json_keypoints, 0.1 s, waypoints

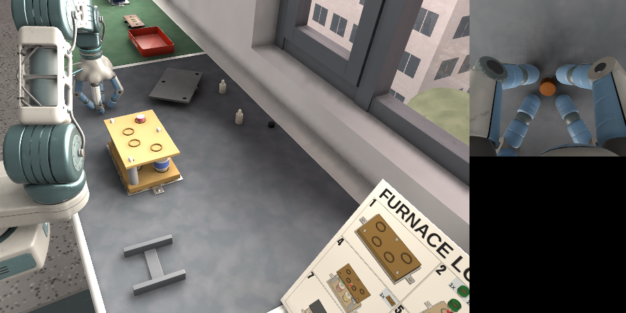R 390 371 18, 0 0 -100, 26 97 0, 36, tips 0 -27 157, 27 0 157, 0 28 157, -27 0 157. Base. Camera 245 -673 667, 40 65 -64, 88 -48 6
{"arm": {"points": [390.8, 370.9, 137.9, 383.0, 344.1, 17.9, 397.6, 398.1, 18.0], "thumb": [0.0, -27.2, 157.1], "index": [26.9, 0.0, 157.0], "middle": [0.0, 27.7, 157.0], "ring": [-27.3, 0.0, 156.8]}, "base": [0.0, 0.0, 0.000]}

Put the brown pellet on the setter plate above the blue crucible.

{"arm": {"points": [390.1, 370.6, 138.5, 385.6, 354.4, 18.5, 394.8, 387.6, 18.6], "thumb": [0.0, -16.2, 157.1], "index": [15.9, 0.0, 157.0], "middle": [0.0, 16.7, 157.0], "ring": [-17.3, 0.0, 156.8]}, "base": [0.0, 0.0, 0.001]}
